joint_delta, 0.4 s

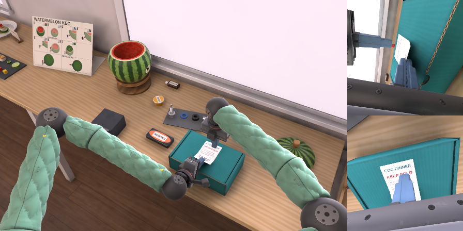R joints 108 24 -105 85 107 -84 63, 866 -26 123, 0 0 -100, -8 -100 0, 0. L joints 102 31 -109 124 21 -80 14, 779 -5 102, 93 -9 -37, -37 3 -93, 0. Torso joints 543. Base. Camera 136 -271 1095, 60 35 -72, 47 -88 -5

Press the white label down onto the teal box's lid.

R483489493498488520509500 L500501500501500501500513 B500500500
